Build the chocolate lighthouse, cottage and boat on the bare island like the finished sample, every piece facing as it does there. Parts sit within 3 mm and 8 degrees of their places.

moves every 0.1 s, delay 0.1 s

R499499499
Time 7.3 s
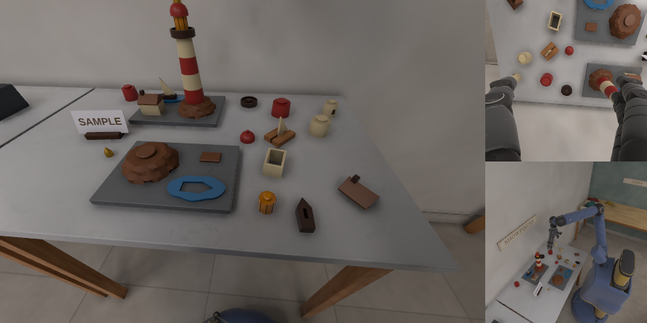C544 R504497356500600500400500505152t500408677i515590678m485590678e581421271

R499498499
R499495499e500497501
R498491499e500493501
R498488498e501489502
R499485498e502486502
R499481499e501482502
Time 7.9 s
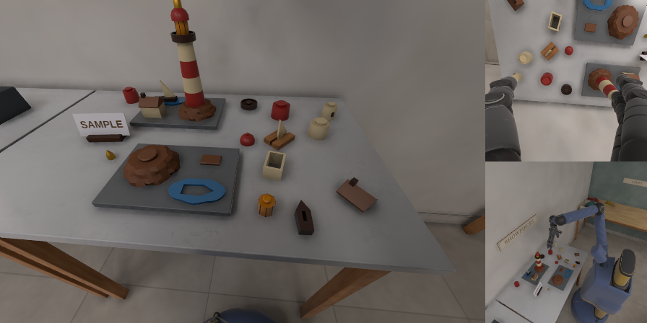C544 R504496355500600500400500505152t500408677i515590678m485590678e581420271

R499478499e500480501
R499475499e498479500
R499474499e497479499
R498475499e497479499
R499478499e499480501
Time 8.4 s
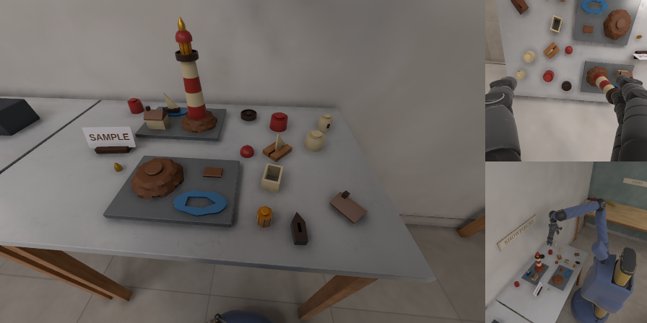C544 R504495355500600500400500505152t500408677i515590678m485590678e580419270

R499480499e501481502
R499480499e501480502
R499479499e500480501
R499479499e501480502
R499479499e501480502
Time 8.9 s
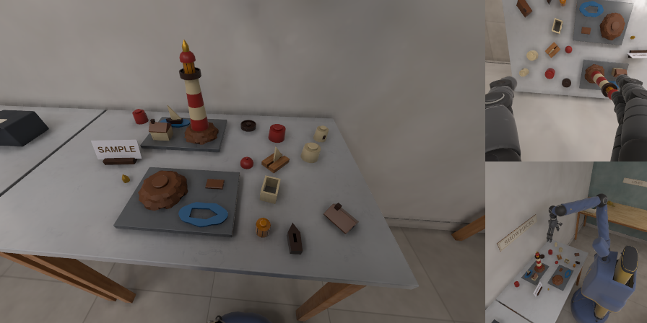C544 R504495355500600500400500505152t500408677i515590678m485590678e580419270

R499479499e501480502
R498480499e501481503
R498479499e500481502
R499478499e500480501
R499479498e501480501
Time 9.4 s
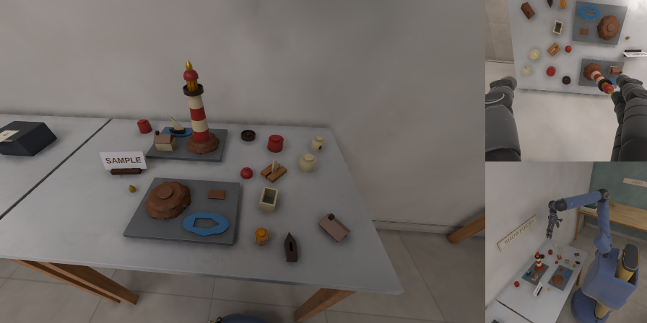C544 R504495355500600500400500505152t500408677i515590678m485590678e580419270

R499480498e502480502
R499478499e500480502
R498478499e500480502
R498479499e501480502
R499478499e500480501
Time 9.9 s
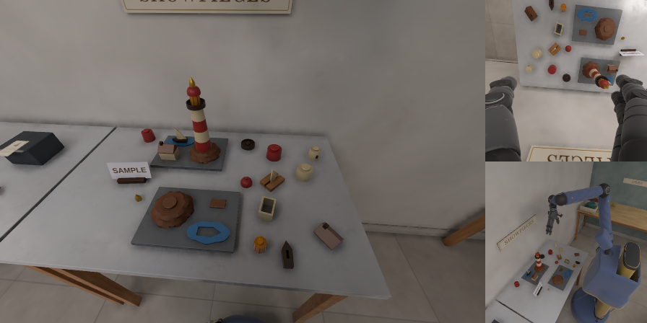C544 R504495355500600500400500505152t500408677i515590678m485590678e580420270

R499478499e500480501
R498478498e500480501
R498480498e501481502
R499479499e501481502
R499480499e501481503
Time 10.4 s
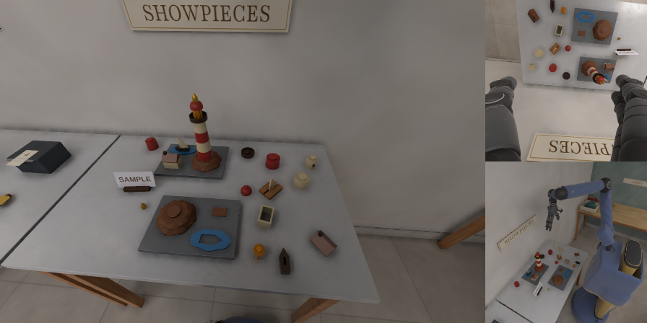C544 R504495355500600500400500505152t500408677i515590678m485590678e580419270

R499480499e501481502
R498479499e501481502
R498478499e500480501
R499478498e500480501
R499479498e501480501
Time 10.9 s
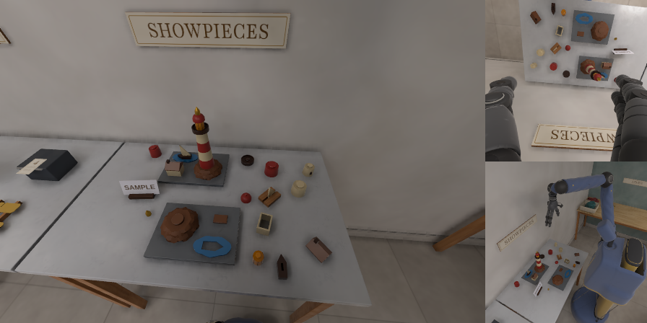C544 R504495355500600500400500505152t500408677i515590678m485590678e580419270

R498479499e501480502
R498479499e501480502
R499479499e501480502
R499481499e503481503
R499483498e505482505
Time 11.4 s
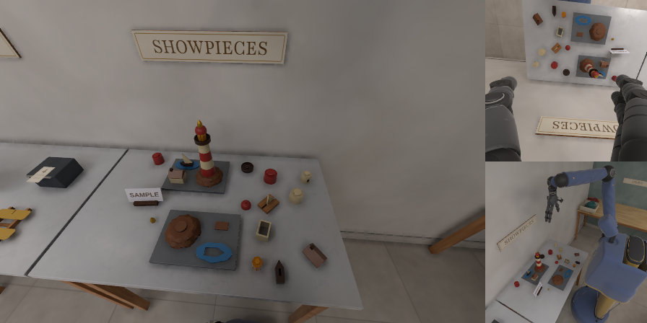C544 R504495355500600500400500505152t500408677i515590678m485590678e580420270

R498487498e504486505
R498491499e502491503
R498494499e500496501
hold
hold
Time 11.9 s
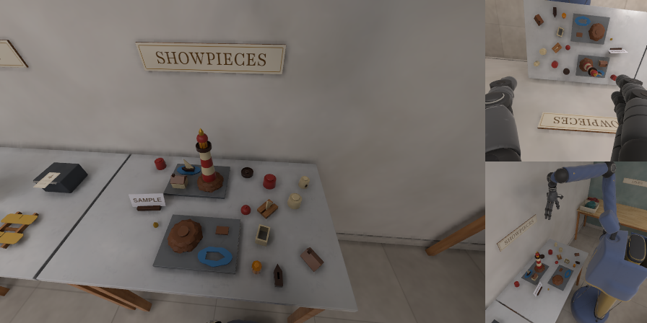C544 R504497355500600500400500505152t500408677i515590678m485590678e581421271

hold
hold
B498505499
B494513496
B489521493
B484529491
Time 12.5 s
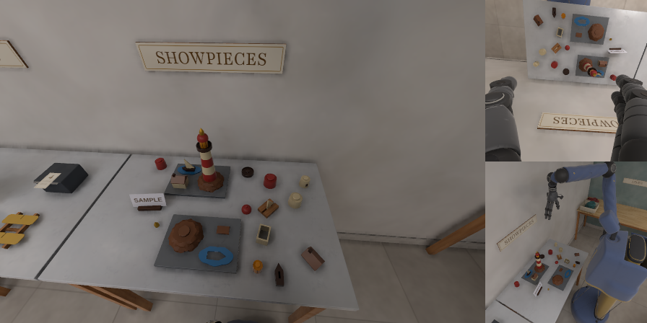C544 R504497355500600500400500505152t500408677i515590678m485590678e580421270

B480538489
B478545487
B475551485
B473555484
B471558483
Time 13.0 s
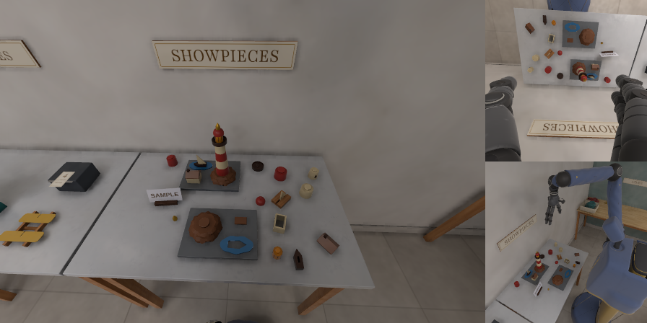C544 R503497355500600500400500505152t500408677i515590678m485590678e577421269

B469560483
B469561482
B470560482
B471558483
B473554485
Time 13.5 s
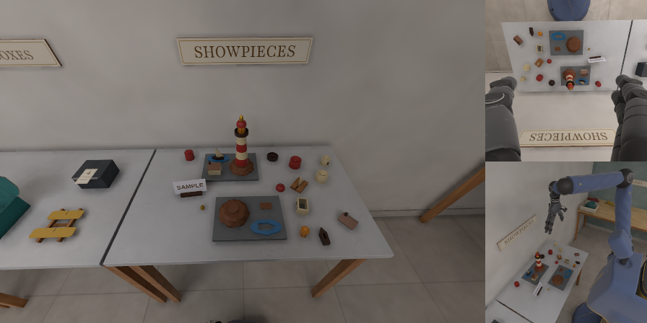C544 R504496355500600500400500505152t500408677i515590678m485590678e581421271

B476549486
B479543487
B481536489
R499499498 B486527492
B490519495
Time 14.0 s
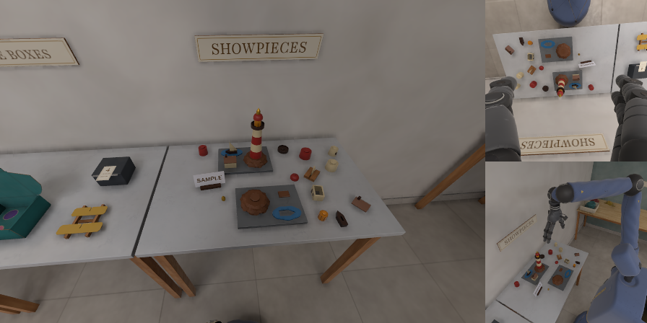C544 R505497356500600500400500505152t500408677i515590678m485590678e581421271

B495511497
hold
hold
hold
hold
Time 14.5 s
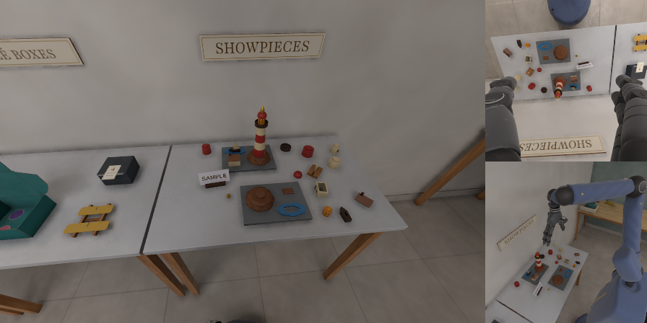C544 R505497356500600500400500505152t500408677i515590678m485590678e582421271

hold
hold
hold
hold
hold
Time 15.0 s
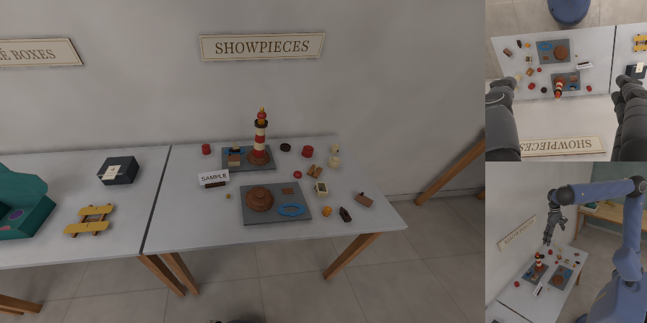C544 R504497355500600500400500505152t500408677i515590678m485590678e581421271

hold
R503503503500493500500t500508500i500492500m500492500
R508509508500485500500t500512500i500488500m500488500
R512516512500477500500t500511500i500489500m500489500
R514522514500472500500t500509499i500490499m500490499
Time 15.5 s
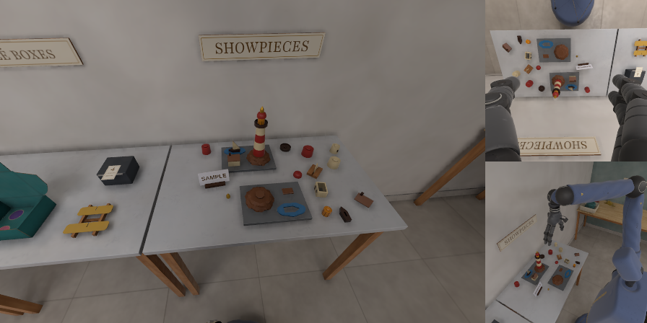C544 R507499358500600500401500490139t500418677i515580679m485580679e583422272

R516528516501469500500t500507499i500489499m500489499
R519533518501468500500t500506500i500489500m500489500e522512519
R522537520501468500500t500506500i500488500m500488500e524516525
R524540523500469500500t500507500i500488500m500488500e528522531
R523541523500471500500t500508500i500488500m500488500e526523531
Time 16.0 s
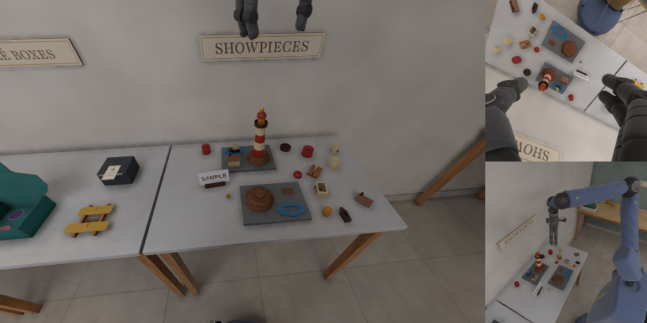C544 R517515367500600500419500441115t500428677i515565678m485565678e591427280

R524542523501472500500t500508500i500488500m500488500e527525532
R523541522501474500500t500509500i500488500m500488500e523523528
R524540522501475500500t500509500i500495500m500495500e519521524
R523539523501476500500t500510500i500495500m500495500e521525527
R523540523501476500500t500510500e519526527
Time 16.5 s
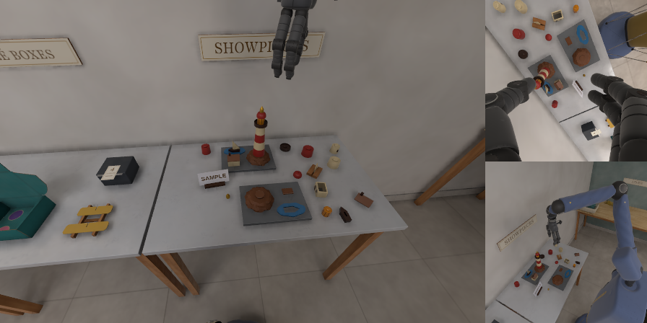C544 R531541382500600499464499407083t500442677i515548678m485548678e606442297

R525542524501477500500t500509500e515524523
R525541523501477499500i500493499m500493499e518529525
R524540522501477499500t500502500i500499500m500499500e517529525
R524541523501477500500t500502500i500501500m500501500e518531525
R524540523501477500500t500501500e518532525
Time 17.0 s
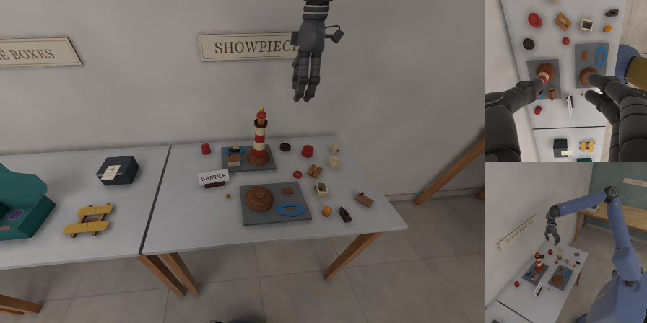C544 R544561394500600499503499400068t500452677i515543678m485543678e612453308

R524541523501477500500e518536526
R524541523501477500500e516536524
R524541522501477500500e512532521
R524540522501477500500e513535521
R523541522501476499500e512536522
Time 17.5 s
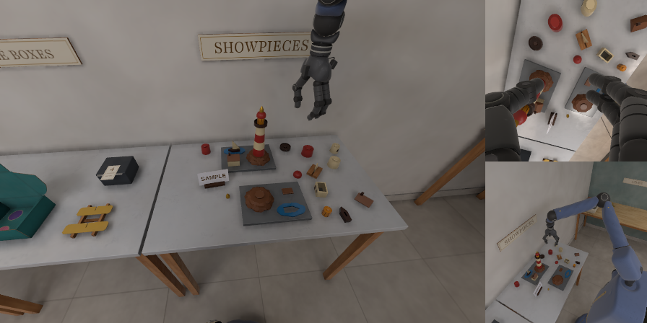C544 R559587408499600499550500413070t500453677i515545678m485545678e622474322

R523542523501475499500e512540522
R523541523501474500500e510537519
R523542521501473500500e510539518
R521542520501472500500e507537517
R520543519501470500500e506539517
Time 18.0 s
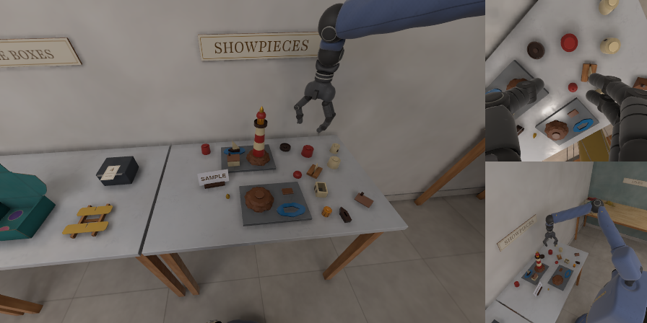C544 R572611421500600499585500447070t500453677i515545678m485545678e627493332

R518542518501470500500e504536516
R515539515501473500500e505536514
R511533511501478500500e503530511
R507530506501486500500e503529509
R503525503501493500500e506532508
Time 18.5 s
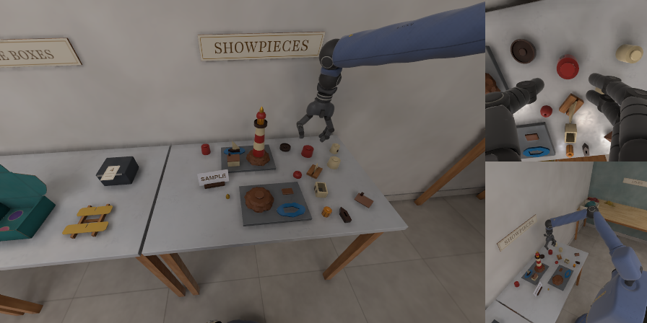C544 R581633429500600499600500493070t500453677i515545678m485545678e629510338

R501515501e506525505
hold
R498498499
hold
hold
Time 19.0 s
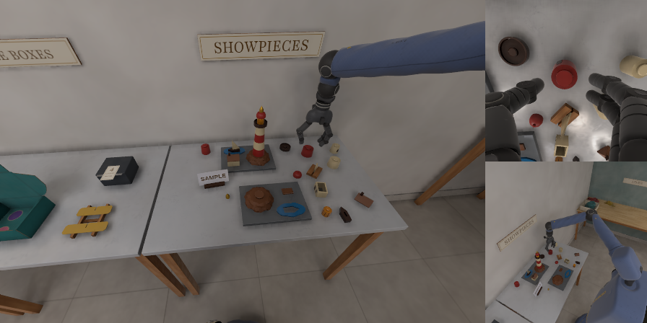C544 R582639430500600500600500497070t500453677i515545678m485545678e631515339

hold
R499498499
R498497499
hold
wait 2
R497507498
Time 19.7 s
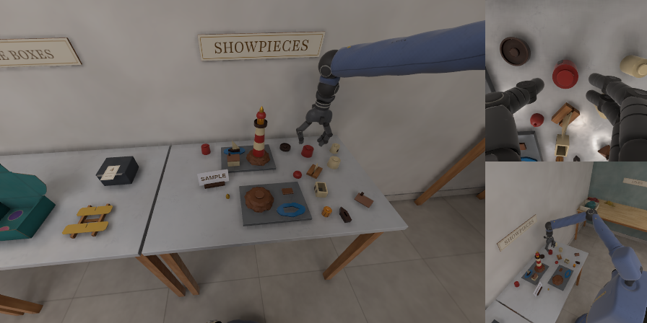C544 R581638430500600500600500496070t500453677i515545678m485545678e631515339

R495516498
R496523499
R498525500t500501500i500499500m500499500
R499522499i500500501m500500501
R499516498t500504500i500496500m500496500
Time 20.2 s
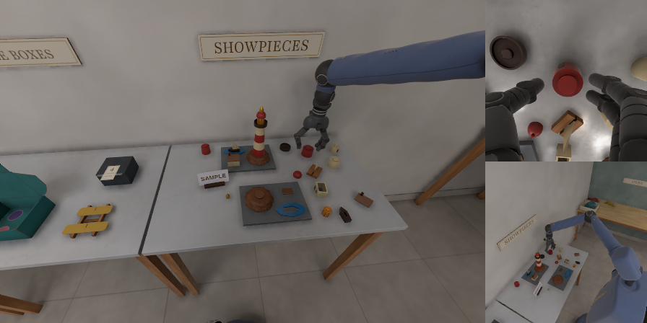C544 R580648430500600499600500496070t500453677i515545678m485545678e630520341

R499506499t500505500i500495500m500495500
Rt500505500i500495500m500495500
R499498499t500505500i500495500m500495500
Rt500505500i500495500m500495500
Rt500505500i500495500m500495500
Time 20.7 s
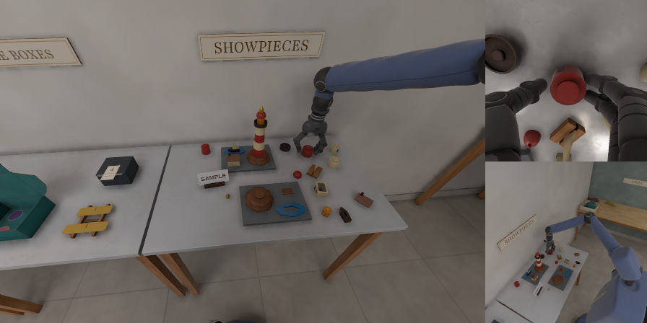C544 R580652430500600500600500496057t500459677i515539678m485539678e630523342

Rt500505500i500495500m500495500
Rt500506500i500500499m500495500
Rt500501500i500501500m500495500
Rt500502499i500498499m500499499
Rt500507498i500494499m500495498
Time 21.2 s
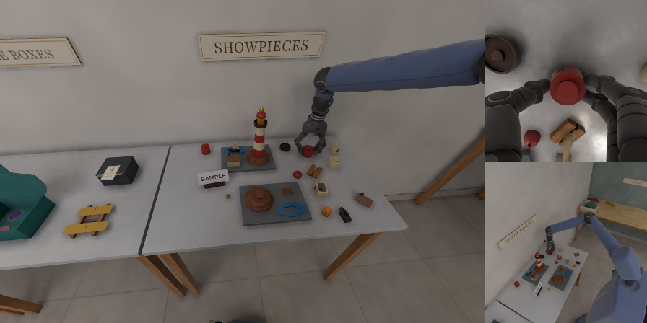C544 R580652430500600500600500496049t500464677i515537678m485534678e630523342

Rt500512497i500490499m500492498
R499497499t500513497i500490499m500491498
R496490496500503499500m500491498
R493483493500508499500i500491498m500491498
R490483491500516500500
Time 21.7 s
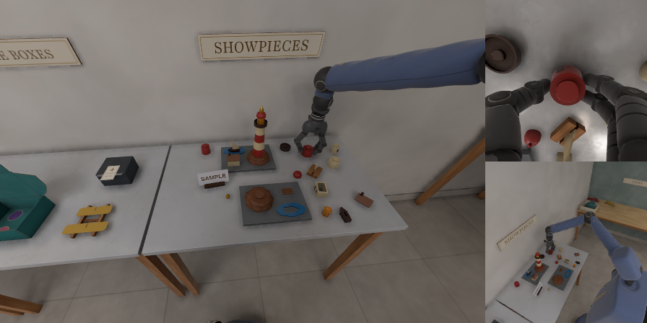C544 R579650429500600500600500493046t500466676i515535678m485533678e630522341

R489487489500523500500
R487491486500528500500
R485491485500530500500
R482491483500531500500e503504499
R480491481500531500500
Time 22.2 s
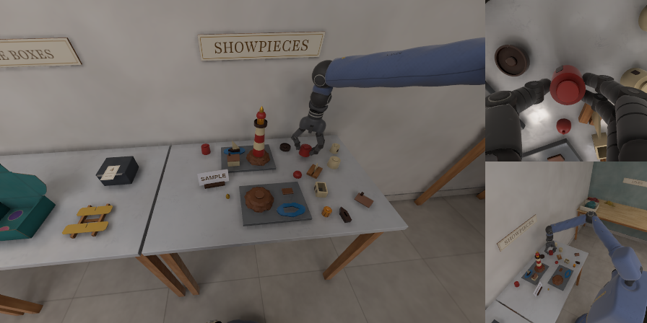C544 R573645423500600500585500448045t500466676i515534678m485533678e634523339

R479492479500531499500
R478492478500531500500e499497500
R476492477500531500500e496490500
R476491475500531500500e498495500
R475492474499532500500e499500501
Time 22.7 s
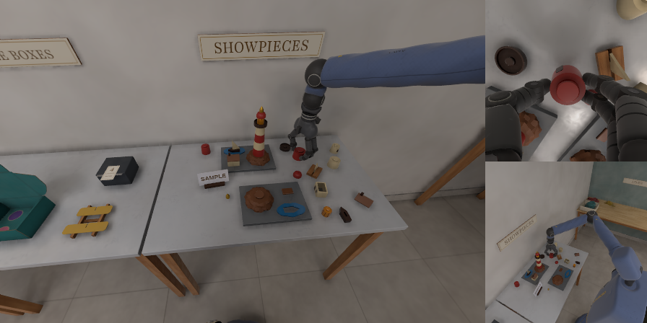C544 R561641411500600501542500409045t500466676i515534678m485533678e634520338

R475492474499532501500e494490501
R474492474500531500500e492489502
R473492473500531500500e495499503
R474493473499531500500e494495503
R475493473499531500500e492488502
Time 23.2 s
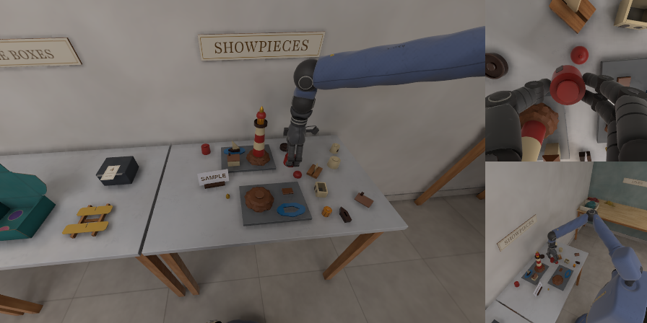C544 R548638397500600501484501401045t500466676i515534678m485533678e632516339

R474493472500531500500e492492503
R474494472500531500500e494501504
R475494473499532501500e494505505
R477495475499531501500e491495504
R477494476500531500500e487487504
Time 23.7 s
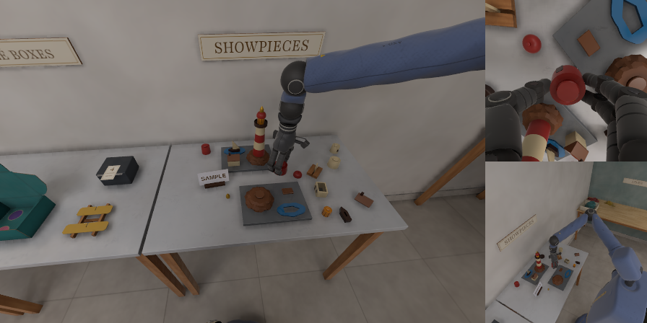C544 R535635383500600500431500428045t500466676i515534678m485533678e627512341

R478495476500531500500e488492504
R479495478500531500500
R481496479499532500500
R482497481499531501500
R484498483500531500500e493502505
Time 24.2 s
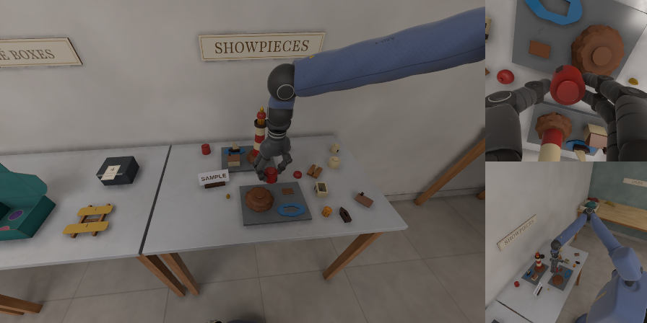C544 R524634371500600500402500479045t500466676i515534678m485533678e621511344

R486498485500531500500e487486502
R488499486500529500500e489487501
R489500488500525500500e496498502
R492502491499520500500e498508504
R496501495499512501500e500505501
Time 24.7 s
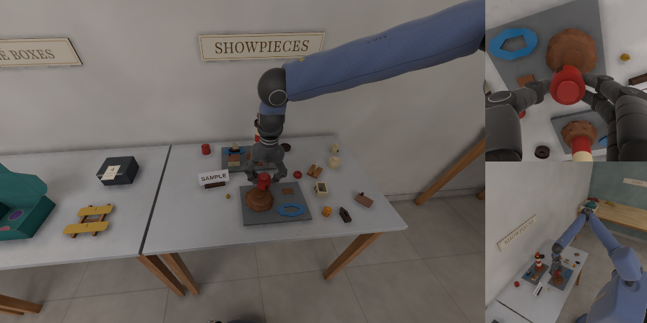C544 R518634364500600500405500531045t500466676i515534678m485533678e616508346

R498500498e501504500
Ri500490497
hold
R499498498500500500500
R497500493500502500500
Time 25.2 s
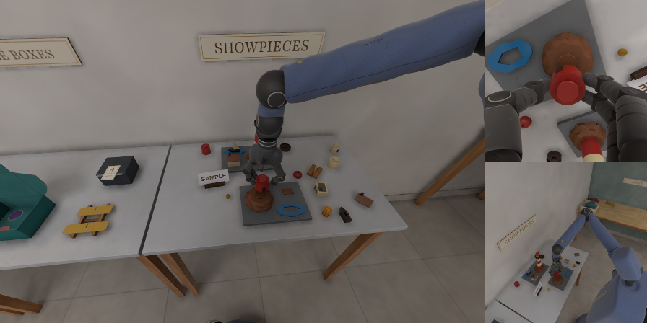C544 R517635363500600499407500537045t500466676i515534678m485533678e616508346

R495502489500504501500
R495503487500505501500
R495503487500505501500
R496503490500504501500
R497503494
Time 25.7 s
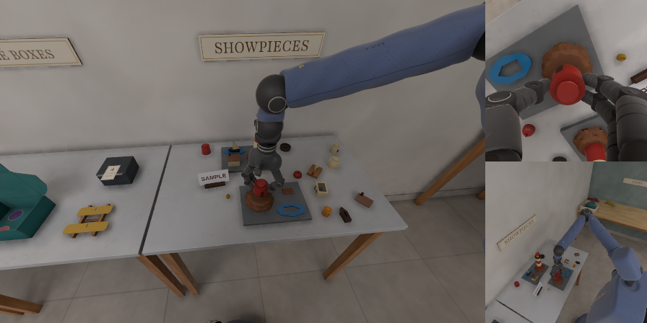C544 R515637357498600499410499544045t500466676i515534678m485533678e616511347

R498503497500501500500
R499504499
R499505499
R499505499
R499504499
